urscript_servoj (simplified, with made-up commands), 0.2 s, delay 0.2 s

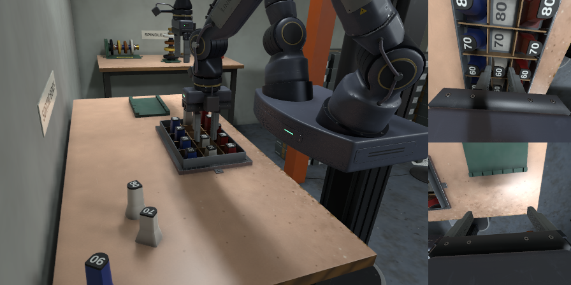R joints 8 6 -20 111 -19 55 -17, 341 -401 182, 0 0 -100, -1 -100 0, 110. L joints -25 48 6 108 -35 40 -31, 391 7 52, 0 0 -100, -100 1 0, 33. Torso joints 437. Base. Camera 643 700 364, -34 -85 -41, -93 35 5
right: servoj([0.1442, 0.1000, -0.3416, 1.9351, -0.3352, 0.9680, -0.3049])
right: rq_move(0)
left: servoj([-0.4347, 0.8396, 0.0989, 1.8855, -0.6165, 0.6960, -0.5393])
left: rq_move(179)
set_torso([0.437])
set_base([0.000, 0.000, 0.0000])

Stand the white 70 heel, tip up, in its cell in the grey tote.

left: servoj([-0.3980, 0.7651, 0.1141, 1.8700, -0.5756, 0.7712, -0.5708])
left: rq_move(158)
set_base([0.000, 0.000, -0.0001])
